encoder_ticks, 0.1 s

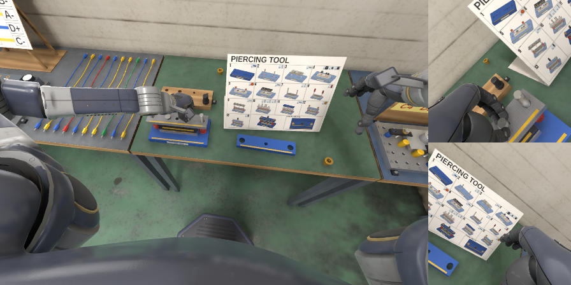R joints 70 63 -54 120 58 -101 27, 431 -300 326, 0 0 -100, 100 0 0, 96, tips 15 -12 123, 21 106 124, 4 106 125, -13 107 122, -28 104 102. L joints 52 84 -119 103 39 -38 66, 496 168 119, 1 -5 -100, -96 26 -2, 10, tips 15 -34 125, 24 -59 126, 6 -59 125, -10 -43 56, -22 -42 51. Torso joints 712. Base. Head 8 62. Camera 98 9 694, 46 7 -88, 14 -99 0
2846,2768,1435,3414,2713,897,2354,96,15,-12,123,21,106,124,4,106,125,-13,107,122,-28,104,102,2644,3006,697,3223,2491,1621,2801,10,15,-34,125,24,-59,126,6,-59,125,-10,-43,56,-22,-42,51,712,0,0,2048,2139,2752

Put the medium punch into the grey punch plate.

2848,2765,1433,3415,2711,899,2352,96,15,-12,123,21,106,124,4,106,125,-13,107,122,-28,104,102,2641,2999,688,3220,2468,1624,2818,0,17,-43,122,22,-52,123,6,-56,123,-11,-42,56,-21,-41,51,714,0,0,2048,2139,2752
